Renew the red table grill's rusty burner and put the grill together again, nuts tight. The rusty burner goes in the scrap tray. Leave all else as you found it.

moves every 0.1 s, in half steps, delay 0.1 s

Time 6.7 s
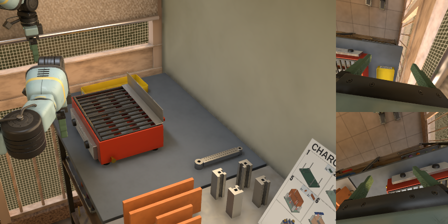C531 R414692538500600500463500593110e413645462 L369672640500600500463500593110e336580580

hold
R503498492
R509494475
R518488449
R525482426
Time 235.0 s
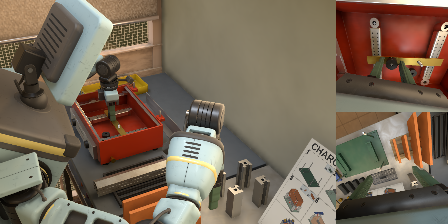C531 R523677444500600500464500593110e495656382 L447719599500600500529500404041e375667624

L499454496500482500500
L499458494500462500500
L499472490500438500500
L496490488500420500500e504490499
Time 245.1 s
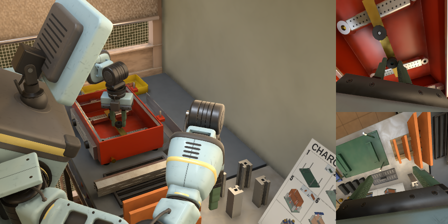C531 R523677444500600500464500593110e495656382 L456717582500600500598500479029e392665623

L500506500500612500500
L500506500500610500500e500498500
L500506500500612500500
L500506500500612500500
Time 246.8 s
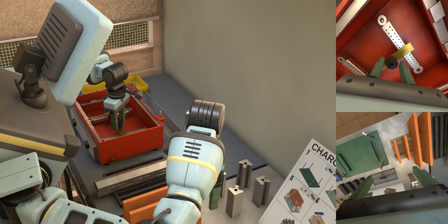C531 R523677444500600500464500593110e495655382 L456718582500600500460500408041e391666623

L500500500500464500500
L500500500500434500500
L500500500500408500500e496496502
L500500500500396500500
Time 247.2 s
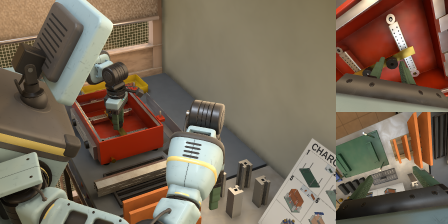C531 R523677444500600500464500593110e495655382 L456718582500600500486500401041e391666623

L500500500500394500500
L500500500500394500500
L500500500500396500500e500496500
L500500500500394500500
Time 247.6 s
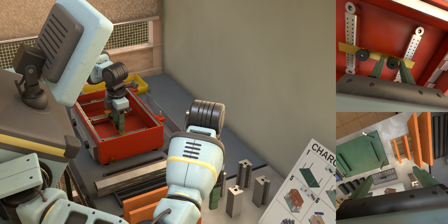C531 R523677444500600500464500593110e495656382 L456718582500600500559500419041e391666623

L502500500500396500500
L500500500498396500500e498496500
L500498500500394500500
L500500500500394500500
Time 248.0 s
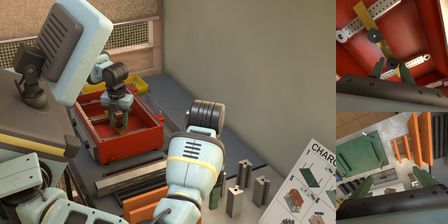C531 R523677444500600500464500593110e495656382 L456718582500600500599500484041e391665623

L500502500500396500500
L500500500500396500500
L500498500500394500500e500494500
L500500500498394500500
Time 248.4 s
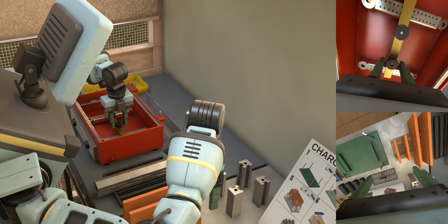C531 R523677444500600500464500593110e495656382 L456718582500600500582500557041e391666623

L502500500498394500500
L500502500500396502500
L500498500500396502500e504496499
L500498500500394500500
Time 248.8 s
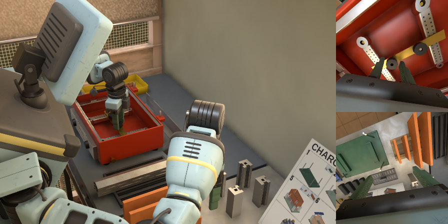C531 R523677444500600500464500593110e495655382 L456718582500600500518500598041e391666623

L500498500500394500500
L500500500500396500500
L500502500500396500500e500498500
L500500500500396500500
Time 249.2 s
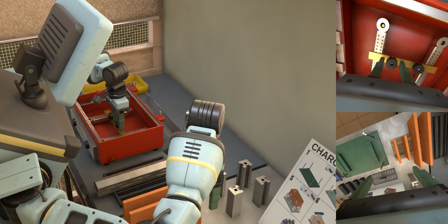C531 R523677444500600500464500593110e495656382 L456718582500600500443500582041e391666623

L502500498500394500500
L500500500500394500500e500496500
L500500500500396500500
L500500500500394500500
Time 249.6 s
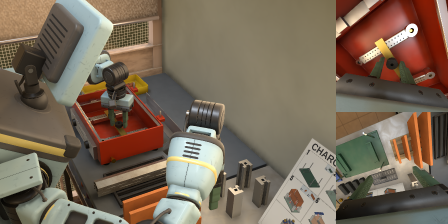C531 R523677444500600500464500593110e495656382 L456718582500600500402500519041e391665623

L500500500500398500500
L500500500500420500500e500496500
L500500500500448500500
L500500500500474500500
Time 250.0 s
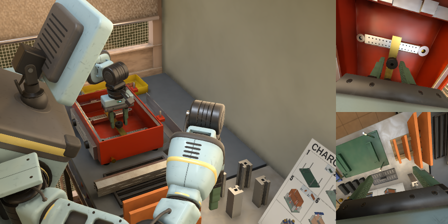C531 R523677444500600500464500593110e495656382 L456718582500600500413500451041e391665623

hold
L500500500
L500500500500500500460
hold
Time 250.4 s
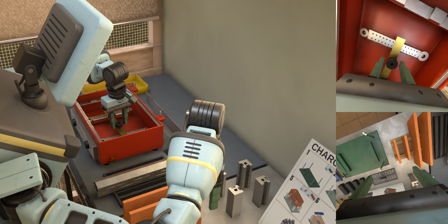C531 R523677444500600500464500593110e495656382 L456718582500600500419500441041e391665623

hold
hold
L500500500500504500500
L500500500500518500500
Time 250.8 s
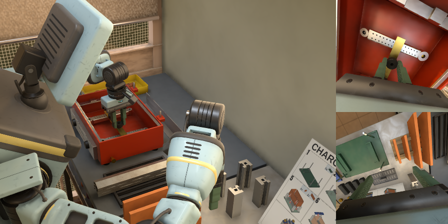C531 R523677444500600500464500593110e495656382 L456718582500600500419500441027e391665623

L500500500500538500500
L500500500500566498500
L500500500500590498500
L500500500500602500500e500496500
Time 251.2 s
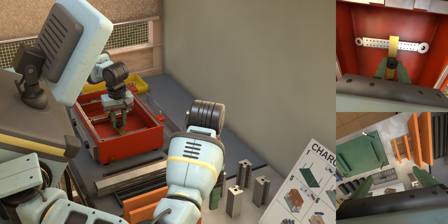C531 R523677444500600500464500593110e495656382 L456718582500600500403500474027e391665623

L500500500500606500500
L500500500500606498500
L500500500500606500500
L500500500500606500500e500498500
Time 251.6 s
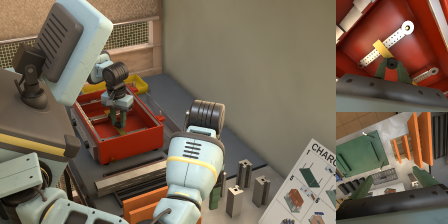C531 R523677444500600500464500593110e495656382 L456718582500600500413500549027e391665623

L500500500500604498500
L500500500500604500500
L500500500500606500500e500496500
L500502500498606500500
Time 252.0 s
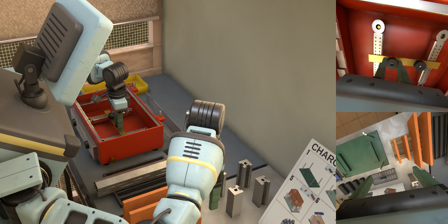C531 R523677444500600500464500593110e495656382 L456718582500600500472499596027e391666623

L500502500498606500500
L500502500500604500500
L500502500500604500500
L500502500498606500500e500496500
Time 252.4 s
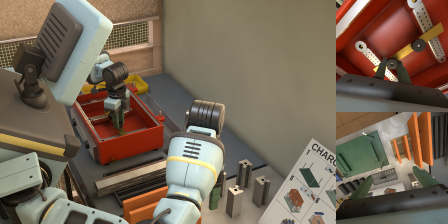C531 R523677444500600500464500593110e495656382 L456718582500600501548500588027e391666623

L500502500498606500500
L500502500500606500500
L500502500500604500500
L500502500500604500500e498498500
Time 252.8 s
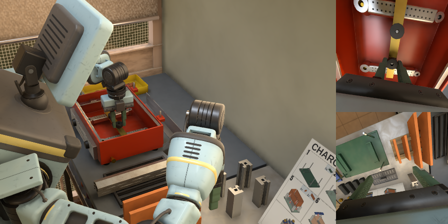C531 R523677444500600500464500593110e495656382 L456718582500600500596500529027e391666623

L500502500500606500500
L500502500500606500500
L500502500500606500500
L500502500500606500500e500498500
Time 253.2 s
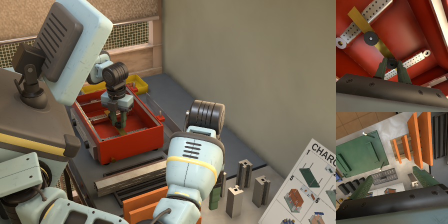C531 R523677444500600500464500593110e495655382 L456718582500600500589500453027e391666623

L500502500500606500500
L500502500500606500500
L500502500500604500500
L500502500500604500500e502498500
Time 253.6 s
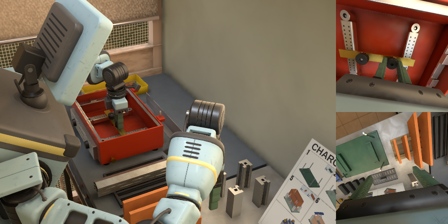C531 R523677444500600500464500593110e495655382 L456718582500600500530500405027e391666623

L500504500500602500500
L500504500500580500500
L500504500500554500500
L500504500500528500500
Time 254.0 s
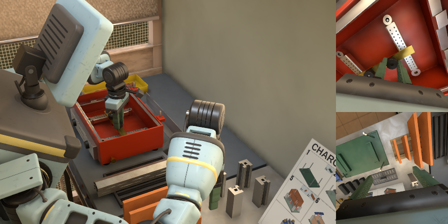C531 R523677444500600500464500593110e495656382 L456718582500600500467500406027e391666623

hold
hold
L500504500500500500513
hold
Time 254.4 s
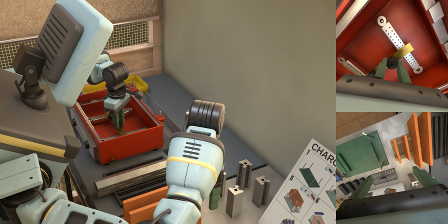C531 R523677444500600500464500593110e495656382 L456718582500600500459500409027e391666623

hold
hold
L500498500500496500500
L500498500500482500500
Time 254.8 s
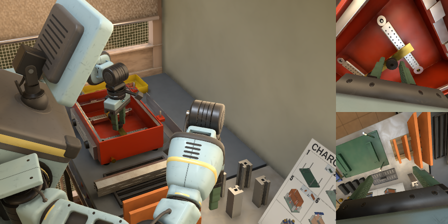C531 R523677444500600500464500593110e495656382 L456719582500600500459500409040e391666623

L500498500500462500500e498494500
L500500500500432500500
L500500500500408500500
L500502500500398500500
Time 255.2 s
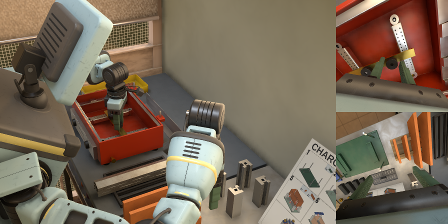C531 R523677444500600500464500593110e495655382 L456719582500600500495500400040e391666623

L500500500500396500500e500496500
L500500500500394500500
L500498500500394500500
L500500500500394500500
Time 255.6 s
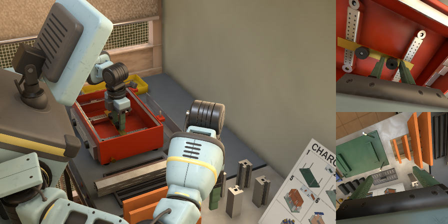C531 R523677444500600500464500593110e495656382 L456718582500600500566500425040e391666623

L500500500500394500500e500494500
L500500500500396500500
L500500500500396500500
L500502500498394502500
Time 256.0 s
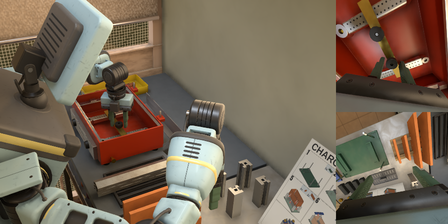C531 R523677444500600500464500593110e495655382 L456718582500600500600500493040e391665623

L500500500498394500500e500496500
L500498500500396500500
L500498500500396500500
L500498500500394500500
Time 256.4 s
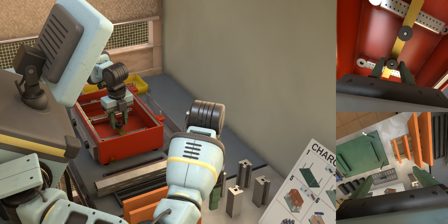C531 R523677444500600500464500593110e495656382 L456718582500600500576500565040e391665623

L500502500500394502500
L500500500500396502500e502496500
L500500500500396500500
L500500500500394500500
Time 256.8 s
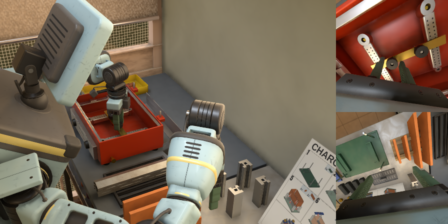C531 R523677444500600500464500593110e495656382 L456718582500600500508500600040e391666623

L500502500500394500500e500498500
L502498500500396500500
L500498500500396500500
L498502500498394500500
